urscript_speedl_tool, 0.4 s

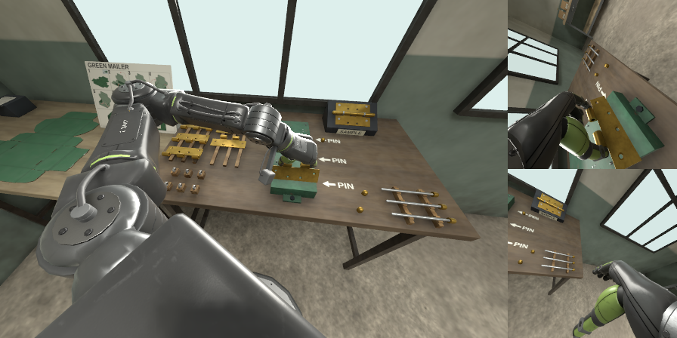R 476 204 33, 0 100 0, 60 0 80, 96, tips 15 -12 123, 21 106 124, 4 106 125, -13 107 122, -28 104 102. L 129 388 344, 5 90 42, -99 0 12, 52, tips 15 -2 125, 14 -93 126, 6 -45 63, -10 -42 56, -22 -42 51. Base. Head 37 50. Camera 1321, 0 77 64, 100 0 0

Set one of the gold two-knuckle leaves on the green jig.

speedl(in_tool([0.000, -0.001, 0.000, 0.00, 0.00, 0.00]), a=5) # right
rq_move(0) # right
set_thumb([0.000, 0.000, 0.000]) # right
set_index([0.000, 0.000, 0.000]) # right
set_middle([0.000, 0.000, 0.000]) # right
set_ring([0.000, 0.000, 0.000]) # right
set_little([0.000, 0.000, 0.000]) # right
speedl(in_tool([0.002, -0.003, 0.001, 0.00, 0.00, 0.00]), a=5) # left
rq_move(157) # left
set_thumb([0.000, 0.000, 0.000]) # left
set_index([0.000, 0.000, 0.000]) # left
set_middle([0.000, 0.000, 0.000]) # left
set_ring([0.000, 0.000, 0.000]) # left
set_little([0.000, 0.000, 0.000]) # left
set_base([0.000, 0.000, 0.000])
set_head([0.00, 0.00])
